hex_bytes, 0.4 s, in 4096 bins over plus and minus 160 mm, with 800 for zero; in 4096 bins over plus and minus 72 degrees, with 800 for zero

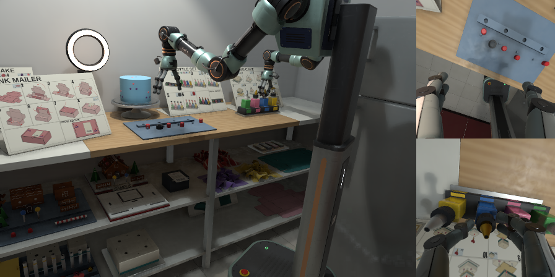R 381 337 1946, -3 100 -1, -70 -3 -71, 39, tips 0 -28 146, 12 27 147, -12 27 147. L -166 246 1394, 0 100 0, 60 0 80, 126, tips 0 75 145, 12 -74 147, -12 -74 147. Base. Camera 466, 2 32 95, 100 -6 0

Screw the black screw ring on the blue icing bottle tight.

7EE8038087FD8162EEB17800800800800800800800800800800800800800800800000800800800800800800800800800800800800
